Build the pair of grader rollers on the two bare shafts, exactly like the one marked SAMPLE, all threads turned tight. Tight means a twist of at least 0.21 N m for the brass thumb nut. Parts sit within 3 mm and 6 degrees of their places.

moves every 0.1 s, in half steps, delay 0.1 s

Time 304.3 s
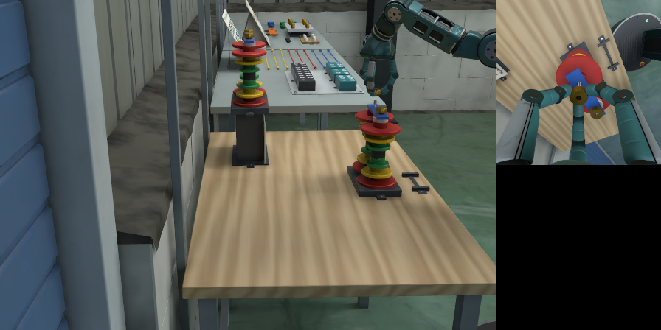C520 R590598658500600500550500413024t500480652i518511652m483510652e656563618

hold
hold
R500502500 B500500500
R502506499
R500508497
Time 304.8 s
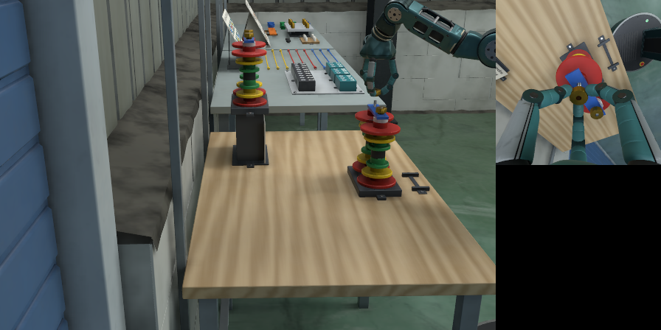C520 R590598658500600500550500413024t500480652i518511652m483510652e656563618

R500510497
R499510498
R497510500
R498510501
R502512499
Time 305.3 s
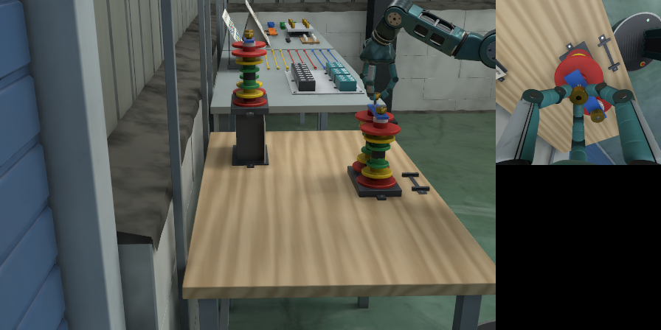C520 R590601657500600500550500413024t500480652i518511652m483510652e657563618

R502512499
R500512500
R500510500
R500510500
R500508500
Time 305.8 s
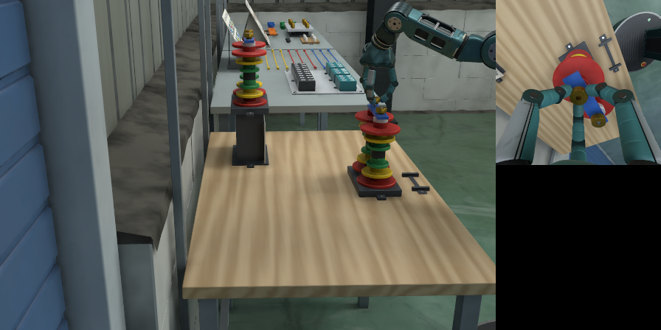C520 R590604657500600500550500413024t500480652i518511652m483510652e657564618

R501504502
hold
hold
R501500502500530500500
R501500502500562500500
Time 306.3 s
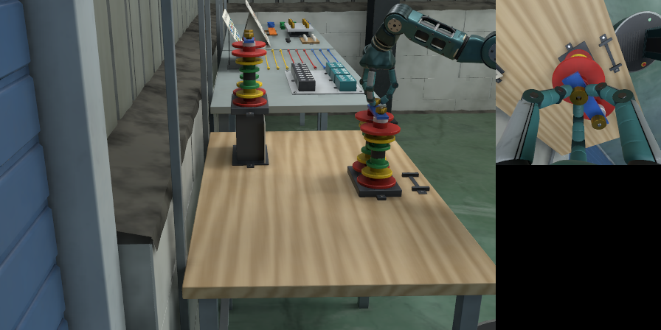C520 R590605657500600500543500410024t500480652i518511652m482510652e657563617

R500500500500574500500t500508496i491494496m510493495
R500500500500574500500t500506497i493496497m508495496
R500500500500574500500t500502499i498499499m503498499
R500500500499570498500t500499500i501500500m499500500
R500500503500546497500t500499500m499501500
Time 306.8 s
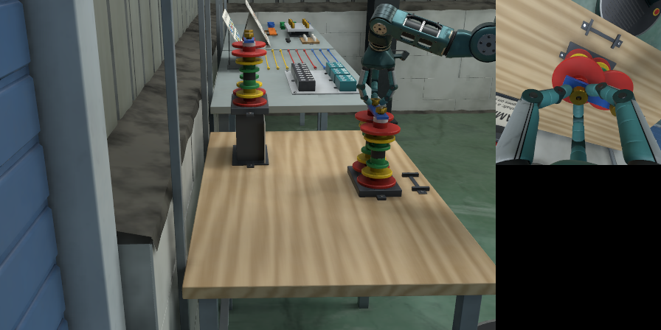C520 R590605657499600500477500403026t500479652i519511652m482511652e648557619

R498500504t500498500i501501500m498501500
R495498506500502500500t500497500i502501500m498501500
R493498507t500494500i505503500m495503500
Rt500491501i508505500m492505500
Rt500492500i508505499
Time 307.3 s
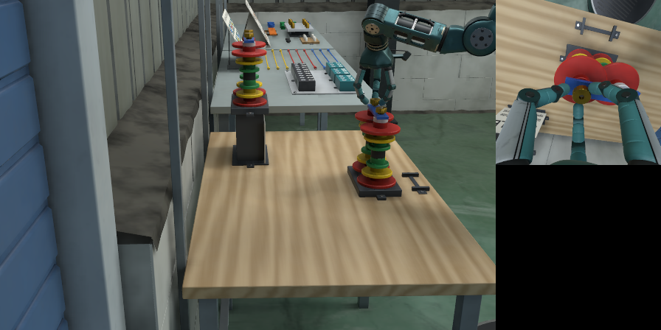C520 R589605658500600500470500405039t500473652i526515652m476514652e645555620

Rt500495500i505503500
Ri501500500
R497498500i498499500
R476498500i498499500
R453500504
